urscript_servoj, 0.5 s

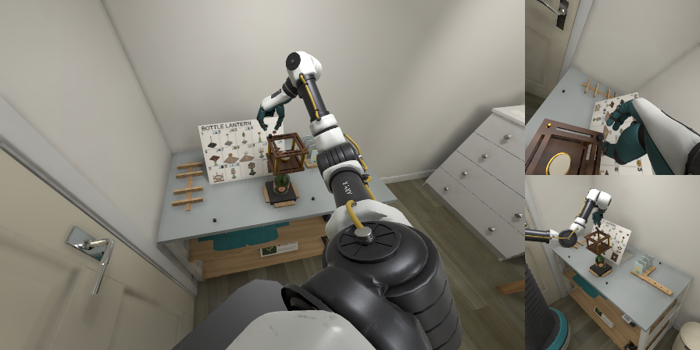R joints 48 50 75 73 -104 -46, 505 -493 1083, 0 0 -100, 70 72 0, 27, tips 15 26 125, 24 68 125, 6 67 125, -10 40 66, -21 39 59. Torso joints 374. Base. Head -41 46. Camera 63 -59 1476, 51 -45 -73, -66 -75 1
servoj([0.8444, 0.8802, 1.3125, 1.2776, -1.8070, -0.7959])
rq_move(184)
set_thumb([0.015, 0.026, 0.125])
set_index([0.024, 0.068, 0.125])
set_middle([0.006, 0.067, 0.125])
set_ring([-0.010, 0.040, 0.066])
set_little([-0.021, 0.039, 0.059])
set_torso([0.374])
set_base([0.000, 0.000, 0.0000])
set_head([-0.7180, 0.8016])

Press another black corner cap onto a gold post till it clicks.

servoj([0.8155, 0.8523, 1.3972, 1.3040, -1.8301, -0.7697])
rq_move(183)
set_index([0.023, 0.068, 0.125])
set_middle([0.006, 0.068, 0.125])
set_little([-0.021, 0.040, 0.059])
